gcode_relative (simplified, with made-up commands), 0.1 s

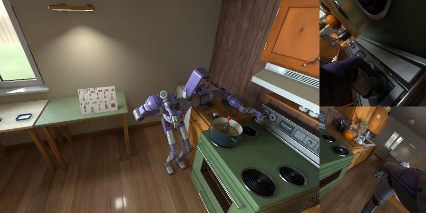R 359 -307 314, 17 0 -99, 99 0 17, 96, tips 15 -12 123, 21 106 124, 4 106 125, -13 107 122. L 432 749 146, 15 99 0, -96 15 22, 27, tips 15 -25 124, 24 -65 125, 6 -67 125, -10 -40 59. Base. Camera 1143 -817 1039, -76 37 -53, 43 90 2

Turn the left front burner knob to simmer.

T2 G91 G1 X-0.1 Y-0.6 Z0.6 A0.8 B2.1 C0.0 S11.8
T2 M100 (thumb) 0.9 -0.9 0.1
